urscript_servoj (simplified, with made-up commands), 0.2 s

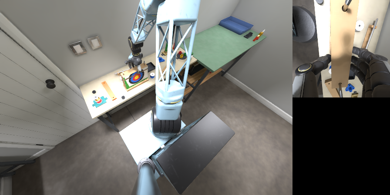R joints 36 23 22 122 -10 29 -7, 607 -157 200, 15 1 -99, 99 -2 14, 54, tips 0 -40 175, 30 37 178, 0 37 178, -30 37 178. Torso joints 680. Base. Camera -5 164 864, 40 -29 -87, -59 -81 0
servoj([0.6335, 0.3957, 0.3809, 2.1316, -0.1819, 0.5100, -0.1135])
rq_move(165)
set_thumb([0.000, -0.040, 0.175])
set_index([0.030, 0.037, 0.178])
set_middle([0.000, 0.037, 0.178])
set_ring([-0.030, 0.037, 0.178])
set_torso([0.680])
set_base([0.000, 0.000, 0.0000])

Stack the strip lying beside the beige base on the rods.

servoj([0.6221, 0.4142, 0.3685, 2.1370, -0.1938, 0.4841, -0.1042])
rq_move(190)
set_thumb([0.000, -0.012, 0.167])
set_index([0.030, 0.022, 0.175])
set_middle([0.000, 0.022, 0.174])
set_ring([-0.030, 0.022, 0.174])
set_base([0.000, 0.000, -0.0001])
